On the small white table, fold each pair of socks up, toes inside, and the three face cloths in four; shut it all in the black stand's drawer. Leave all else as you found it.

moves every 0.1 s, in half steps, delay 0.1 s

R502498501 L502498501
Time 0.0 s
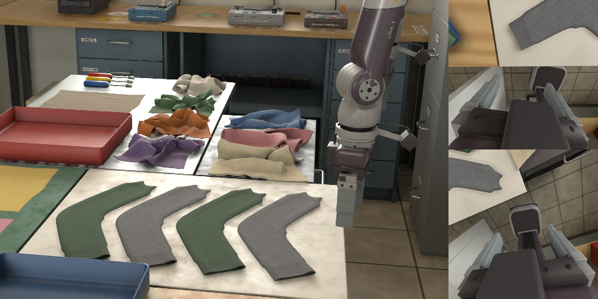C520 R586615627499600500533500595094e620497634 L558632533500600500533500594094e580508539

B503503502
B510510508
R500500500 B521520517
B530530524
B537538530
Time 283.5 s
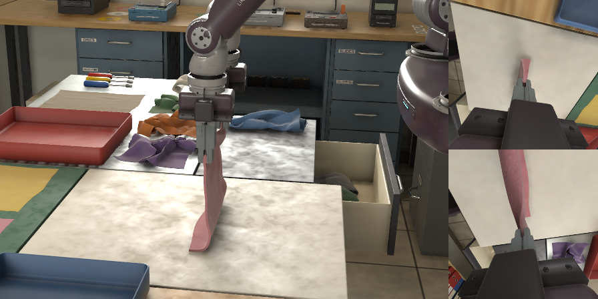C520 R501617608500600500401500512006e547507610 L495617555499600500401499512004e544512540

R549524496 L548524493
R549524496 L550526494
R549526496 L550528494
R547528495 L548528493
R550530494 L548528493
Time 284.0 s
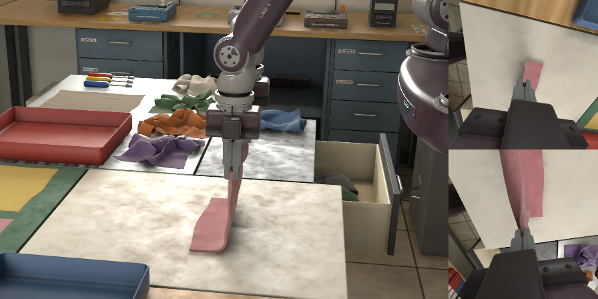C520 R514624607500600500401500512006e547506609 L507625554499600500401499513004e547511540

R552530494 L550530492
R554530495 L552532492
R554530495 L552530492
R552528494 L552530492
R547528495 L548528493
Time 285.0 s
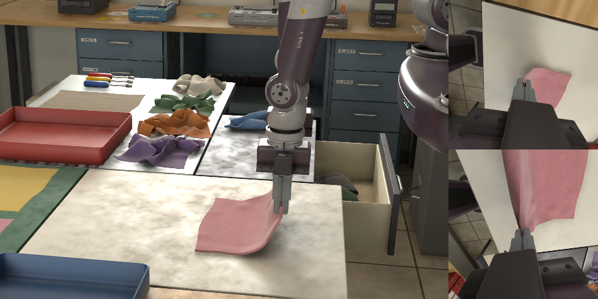C520 R536639604500600500401500512006e545512605 L530640551500600499401500512004e551516542

R528514498 L526516497
R526514497 L524514497
R521512498 L520512495
R517510499 L518510497
R511506499 Le502508499
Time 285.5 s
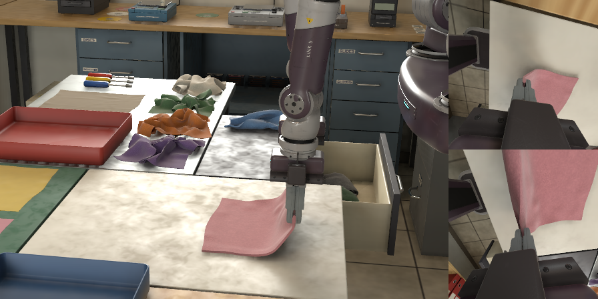C520 R542643603500600500401500512006e544516603 L536644550500600500401500512004e552518543

L504500499
hold
hold
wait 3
L502500499
hold
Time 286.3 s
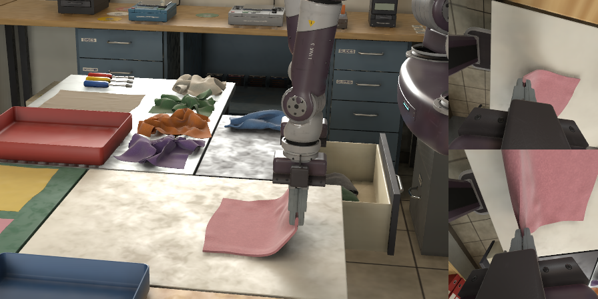C520 R543644603500600500401500512006e544517602 L537644550500600500401500512004e552519544

hold
L501498498
hold
R498494501 L496494501
R491486503 L489486503
R484482504 L482480503
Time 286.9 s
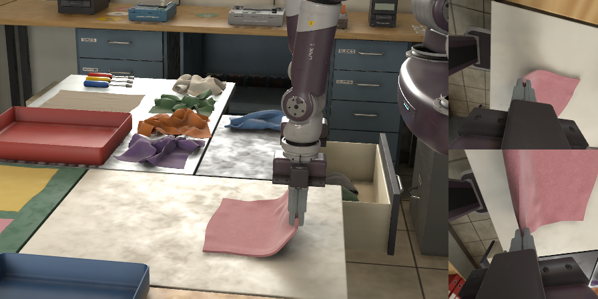C520 R543643603500600500401500512006e544517603 L536644550500600500401500512004e552519543

R480482505 L480482505
R480486505 L478486504
R478490504 L474488505
R476492503 L474492505
R476494505 L474494505
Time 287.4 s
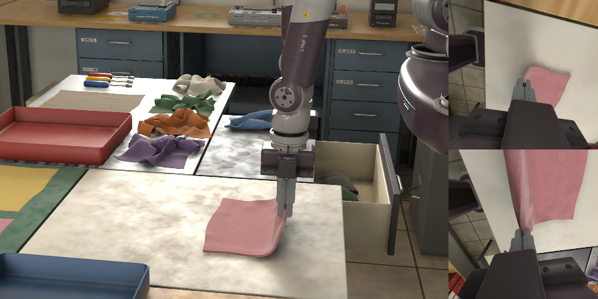C520 R537640604500600500401500512006e545513605 L530640551500600500401500512004e551517543

R476498505 L471498506500500500500
R471502506501500498500 L469502506501500498500
R469506506500500494500 L465506506499500496500
R469510506498500491500 L465510506498498491500
R469514507499500489500 L464512508499498489500
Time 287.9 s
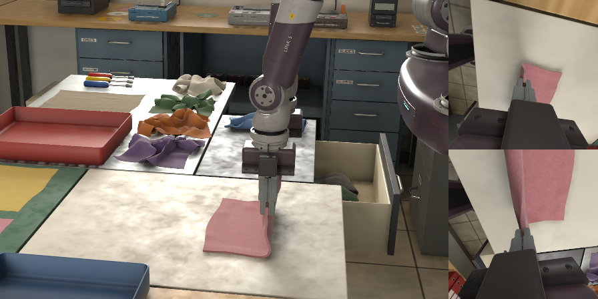C520 R530640605502600500401502512006e543515607 L522641553502600499401502513004e547520543

R471518508500500487500 L464516508500500487500
R473518507500500487500 L467518507500500487500
R474518505497500489500 L472518504500500487500
R478518504497500489500 L476518503499500489500
R482518505499498489500 L480518505499500489500
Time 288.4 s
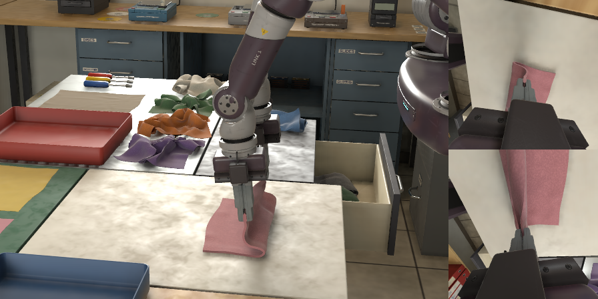C520 R522645607513599498402514512006e539523609 L512645554513599498402514512004e539529543

R484520504501498490500 L484518506499500489500
R486522504499500489500 L484520504499500489500
R486522504499500489500 L487522502499500489500
R489524503498500491500 L489524503498500491500
R491526503498500491490 L491526503498500491500
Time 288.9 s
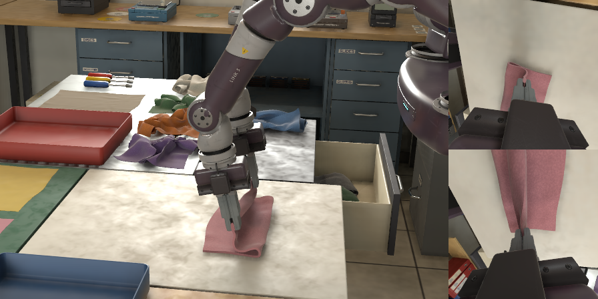C520 R517650608524597497404524512006e536533611 L507651556524597497404524512004e534540544

R493526502499500489500 L493526502499500489500
R497520503500500492500e496532501 L496520501498498491500e482536503
hold
L502502499500500500500
R504500499
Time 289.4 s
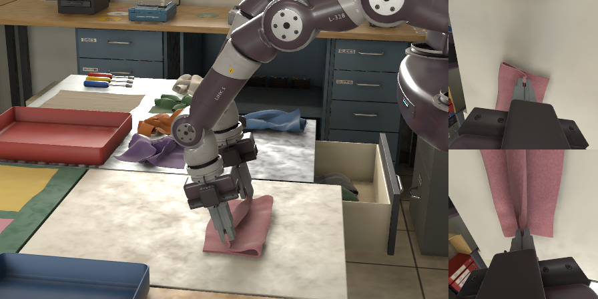C520 R515656609530595496406531512005e534542611 L505657556531595496406531511004e530549545

hold
hold
hold
hold
R500498500 L498496499
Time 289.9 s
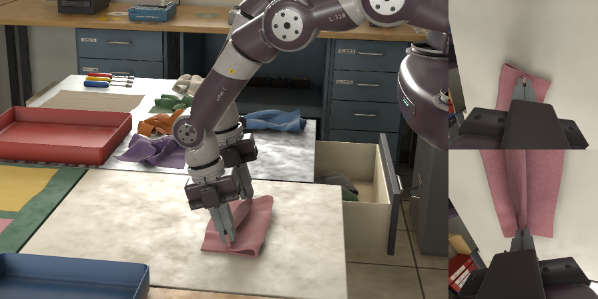C520 R515656609530595496405530512005e534542611 L505657556530595496405531511004e530549545

R498498501500500500512 L496496499500500500512
R493498502 L492498500
R487498502500500500522 L487498500500500500517e487506500
R483498501 L485498502
R481498501500500500517 L482498503500500500517
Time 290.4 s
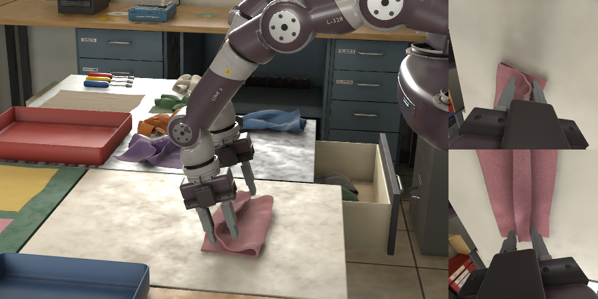C520 R512656609530595496405530512033e533543612 L503657556530595496405531511033e529549545

R480498503e501512502 L480498503e489516501
R482498503 L483498501
R487496500 L487496502
R489492501499500502503 L489490501501502504500
R489484501500500506500 L492484500500502506500
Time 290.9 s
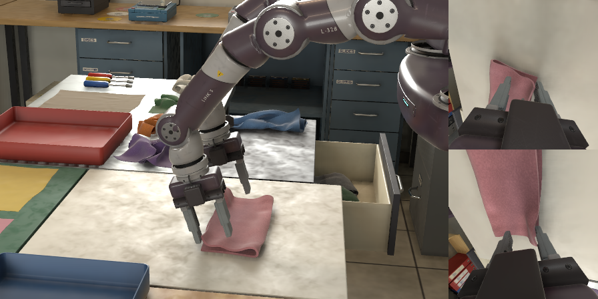C520 R508656610530595496406531512053e533547612 L498657557531595496406531511050e527552545

R489478501502500509500 L492478500502500509504
R492474500501500511500 L492474500501500511500
R492470500501500511503 L492468498501500511504
R494464500502500513500 L492464500500500513500
R494464500502500513500 L496466499500500513500
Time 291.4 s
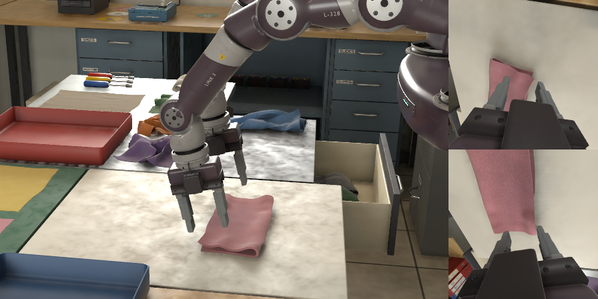C520 R505650610522597497403522512056e534540612 L495650557522598497403522512056e528544545

R498476499 L498476499502500509500
hold
R502498501500500500500
hold
L502498499
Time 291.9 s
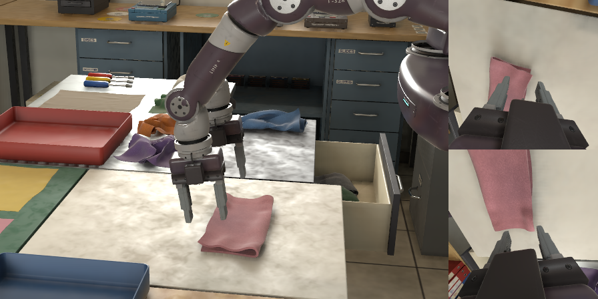C520 R504646610517598498402518512056e535533612 L494647557517599498402517512056e529538544

R502496499 L505496497
R503488497501508504500 L505484489501506504500
R504482493500514506500 L508472479502514507500
R505480489502518507500 L510466474502518509500
R504480487502518507500 L510468472502518509500
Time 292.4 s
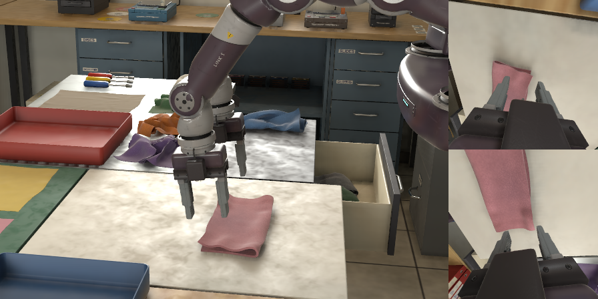C520 R504644609514599497403515519056e536530612 L495643554514599498403514519056e530533543

R504484487500520506500 L511470470500520506500
R505488485501520504500 L512472468501520504500
R503494482501522504500 L515476465501522504500
R506498479503524505500 L516478461501524504500
R507498477503524503500 L519478458499528502500
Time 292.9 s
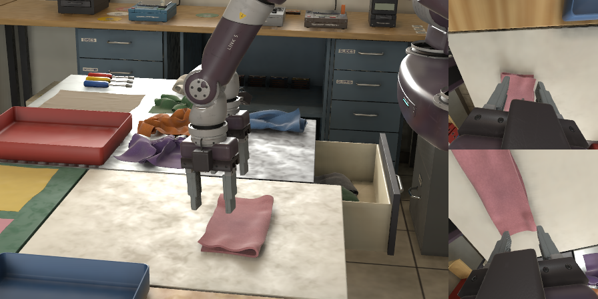C520 R505641605509600496408509537056e537525609 L498636545507600497407507537056e533522538

R506496473501526502500 L520476454499530502500
R507498469501528504500 L521478450501532502500
R508498467501528502500 L520480447501534502500
R508498465501528502500 L523480444501536502500
R507498462503530503500 L523480442501536502500
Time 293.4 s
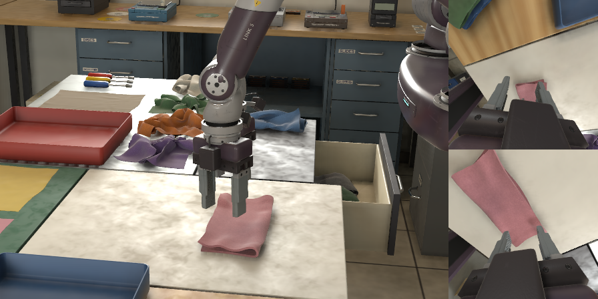C520 R506641597505600496419506559056e538524604 L503631533503600497422504562056e536514531

R507498461503530503500 L523480442500536500500
R509498461501530502500 L523480444500536500500
R509498461501530502500 L522482446502536501500
R507498461501530502500 L523484449502534501500
R505498462501530502500 L523484450499532502500
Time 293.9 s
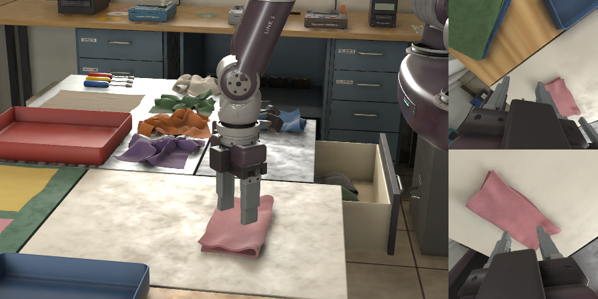C520 R508641587502600498439503579056e540523596 L508626518501600499447501585056e540507521

R505500462503530503503e505502485 L520484452499530502500e507482469
R506500464504528501500 L519488458500528500500
R504498466504526501500 L515490463500524500500
R504500466501526502500 L513490469500520500500
R505502468501526502500 L514490475500516500500
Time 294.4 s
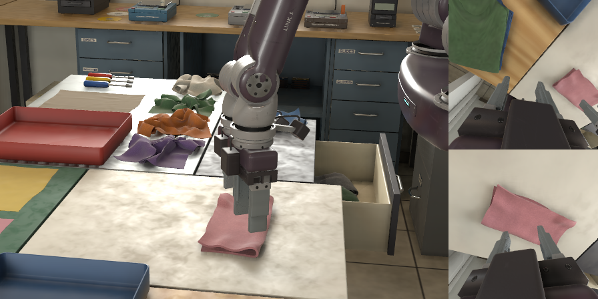C520 R508641576500600501461499592059e542524589 L513623506500600500470500595056e543503512

R505506470502524501500 L509492484500512500500
R503510470504524501500 L505496489500508500500
R503514470504524501500
R503516468503524503500
R503518468501524502500
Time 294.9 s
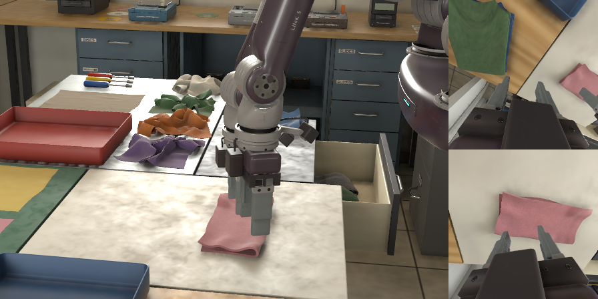C520 R509644568500600504483496599059e544528582 L514623503500600500478500597056e545502509

R503520470502524501500 L503496503
R503522470502522501500
R503522470504522501500
R503524470504522501500
R502524473502520501500
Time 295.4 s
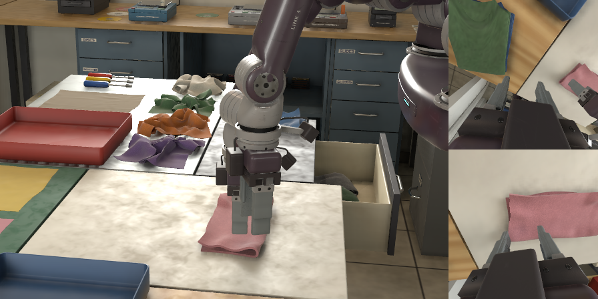C520 R509650559500600507505493600059e545536576 L514622503500600500478500597056e545502509

R503516482502512501500
R502504494500504500500
hold
hold
hold
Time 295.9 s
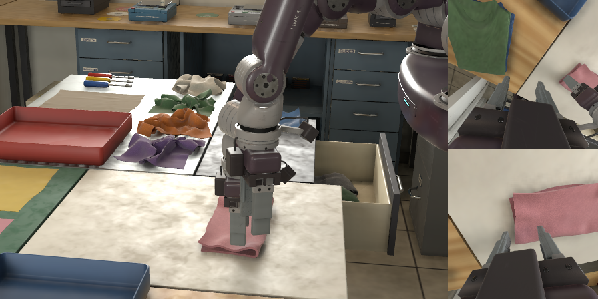C520 R509653556501600508512492599059e546541573 L514622503500600500478500597056e545502509

L502498501
R501498502
R501496504 L503498503
hold
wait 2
R499508502500504500500
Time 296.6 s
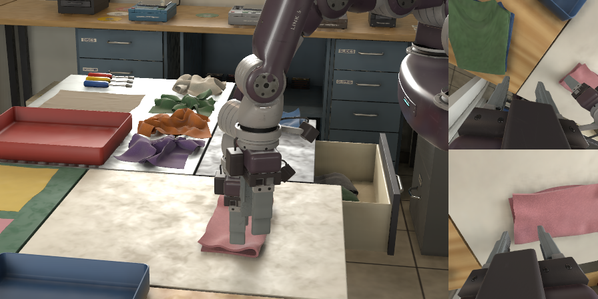C520 R509653556501600508512492599059e545541573 L515622503500600500478500597056e545502509

R497518503500508500500
R494522505500508500500
R494520505499508502500
R498518506499506502500
R499514504
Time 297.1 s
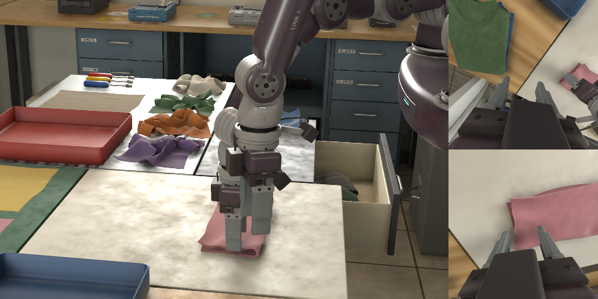C520 R507657557502600508518492598059e545546574 L514622503500600500478500597056e545502509

R501514502500502500500
R502514501
R502510501
R502508501
hold
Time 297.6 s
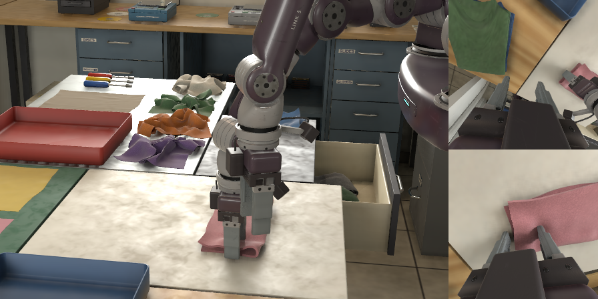C520 R507661557502600508519492598059e544550574 L515622503500600500478500597056e545502509

hold
R503504505
R504504507500500500491
R505504512
R504504514498500499492
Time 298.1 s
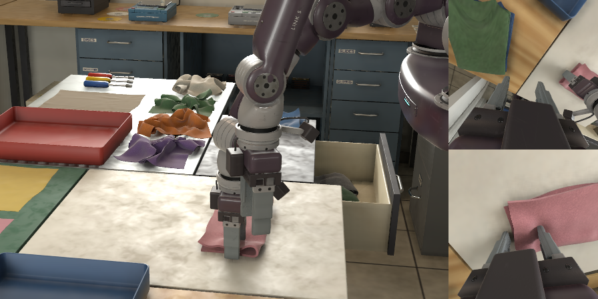C520 R507661557501600508519492598051e544550574 L515622503500600500478500597056e545502509

R506504514
R507504512500500500491
R507504512
R505504512500500500493
R506504514
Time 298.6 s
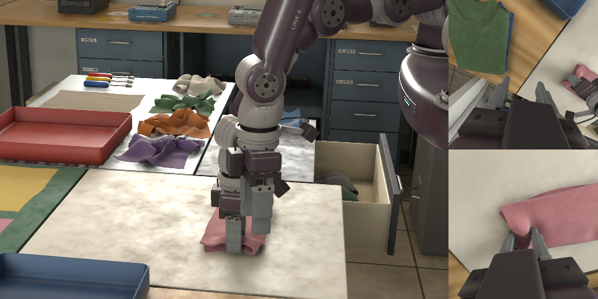C520 R507661560501600508519492598034e544548575 L515622503500600500478500597056e545502509

R507504512498500499493
R507504512
R505504512500500500490
R505504512500500500490
R504506507500500500494
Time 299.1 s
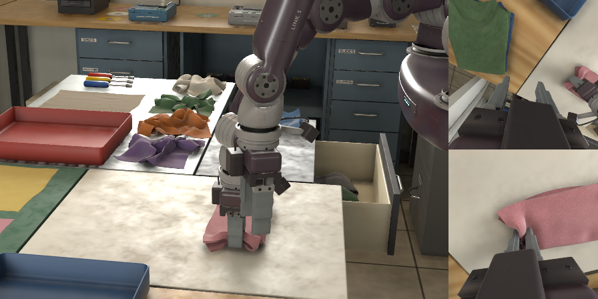C520 R508660562501600508519492598012e543547576 L515622503500600500478500597056e545502509

R505506506500500500494
hold
hold
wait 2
R505494506498500499500
R505480506496500499500
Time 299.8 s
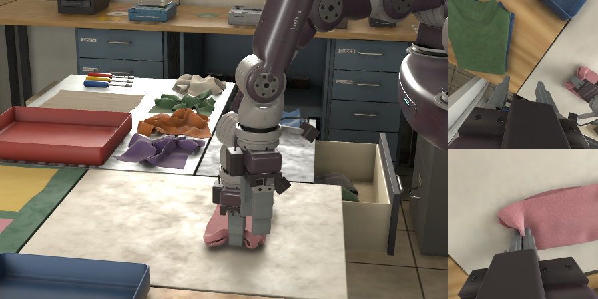C520 R508660563501600508520492598008e543547577 L515622503500600500478500597056e545502509

R502472507494500500500
R503468509493500502500
R505468512491500502500
R504466514491500502500
R505466520489500501500
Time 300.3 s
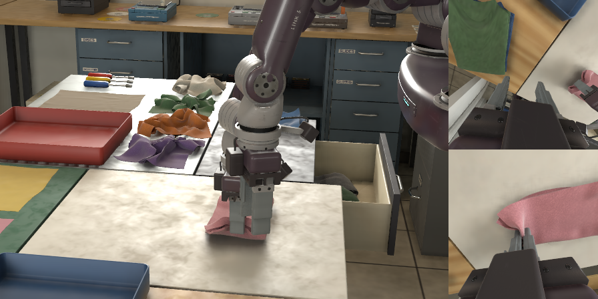C520 R508654564500600502520498598008e543538579 L515622503500600500478500597056e545502509

R505464526487500502500
R506462535485500502500
R507462542485500502500
R509470547483500501500
R509478547480500503500
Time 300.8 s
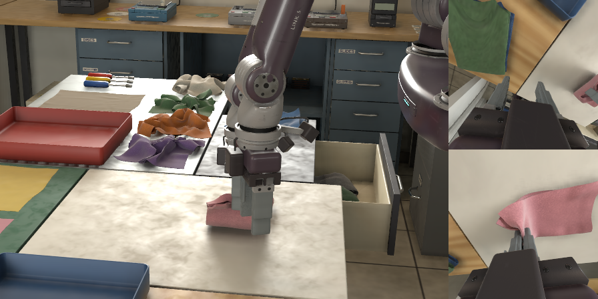C520 R509645572498600491519509598007e542527588 L514622503500600500478500597056e545502509

R511490549480500503500
R510498551480500505500
R509504553480498505500
R509508553480498505500
R509510548480500505500
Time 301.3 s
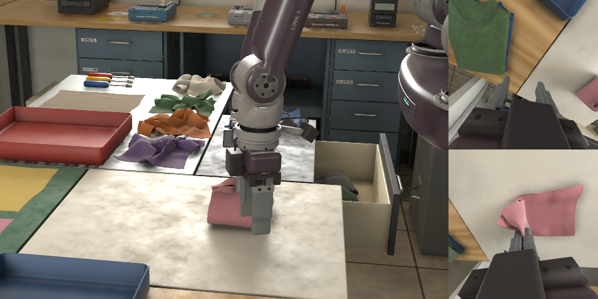C520 R511643585495597474519526595007e541523603 L514622503500600500478500597056e545502509

R508510544480500505500
R506510535482500503500
R506514529485500502500
R505516524487500502500
R506518523486500504500
